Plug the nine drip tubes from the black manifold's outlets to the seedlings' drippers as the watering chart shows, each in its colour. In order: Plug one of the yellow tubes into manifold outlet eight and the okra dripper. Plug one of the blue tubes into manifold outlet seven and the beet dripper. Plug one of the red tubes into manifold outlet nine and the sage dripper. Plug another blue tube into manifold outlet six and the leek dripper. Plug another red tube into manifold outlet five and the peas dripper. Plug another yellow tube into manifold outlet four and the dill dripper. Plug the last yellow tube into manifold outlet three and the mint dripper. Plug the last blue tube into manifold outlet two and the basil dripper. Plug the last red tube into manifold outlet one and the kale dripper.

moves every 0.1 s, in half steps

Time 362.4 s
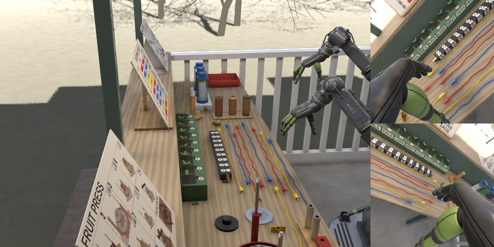C523 R640635693501600500401501517096t515488623i521606624m504606625r487607622l472604602e696597759 L608657604501600500599499484096t515512623i521394624m504394625r487393622l472396602e671650551

R503498503 L501498501
R503494503 L501494501
R501484501e500486500 L503482503e500486500
R503470500e499470499 L503468503e501470499
R504458501e500460500 L504456501e500460500
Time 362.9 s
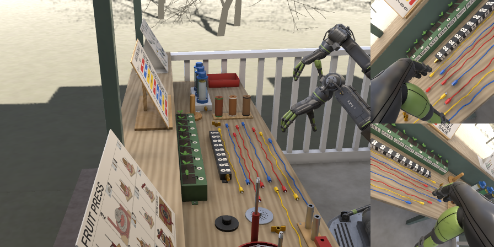C523 R640630693501600500401501517096t515488623i521606624m504606625r487607622l472604602e696593759 L608652604501600500599499484096t515512623i521394624m504394625r487393622l472396602e671647551

R503448503e501458499 L503448500e497456503
R501452501e501458499 L501450501e497458503
R503456500e499460499 L503456503e499460501
R503458503e500460500 L503458503e500460500
R503458503e500460500 L501458501e500460500
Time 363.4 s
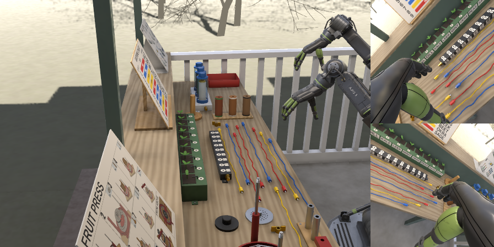C523 R640618693501600500401501517096t515488623i521606624m504606625r487607622l472604602e696582759 L608640604501600500599499484096t515512623i521394624m504394625r487393622l472396602e671635552

R503460503e500460500 L503458500e500462500
R503458500e499460499 L504456501e500462500
R503458500e499460499 L503458503e500460500
R503460503e499462501 L503460503e500460500
R503460503e499462501 L501460501e500460500
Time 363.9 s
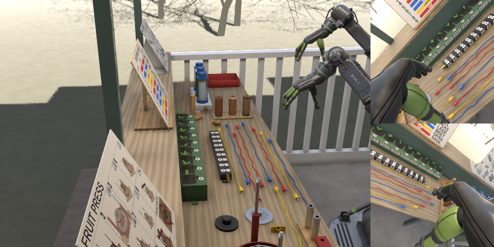C523 R640607693501600500401501517096t515488623i521606624m504606625r487607622l472604602e696571759 L608629604501600500599499484096t515512623i521394624m504394625r487393622l472396602e671624552

R503462503e499462501 L503462500e501462499
R504474501e499466501 L504472501e504468496
Re499482501
hold
hold
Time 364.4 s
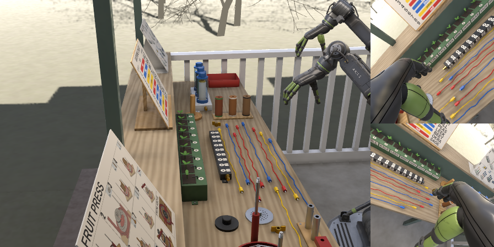C523 R640603693501600500401501517096t515488623i521606624m504606625r487607622l472604602e696564759 L608625604501600500599499484096t515512623i521394624m504394625r487393622l472396602e672618551

hold
hold
R501496501
L501496501i499500500m500507500r500502500
Li497500500m500533494r500520501l501508504
R503498503 Li495500500m501556473r501552487l503537506
